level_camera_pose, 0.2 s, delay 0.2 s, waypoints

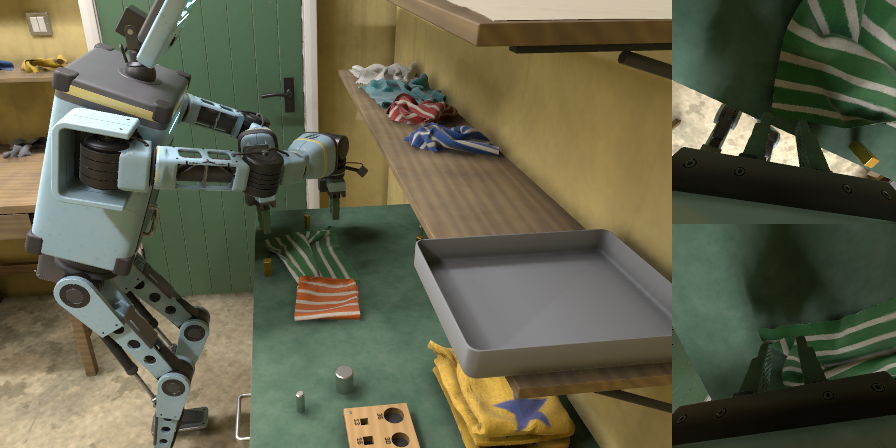R -4 724 1436, 2 100 0, 20 0 -98, 31. L -206 746 1384, 6 99 -12, 43 -14 -89, 31. Base. Camera 1600, 0 47 88, 100 0 0
R499681609502600500520500402031 L448687596506599488543486411031 B500500500

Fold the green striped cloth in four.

R499681609502600502520501402031 L449687593506599487543486411031 B500513500
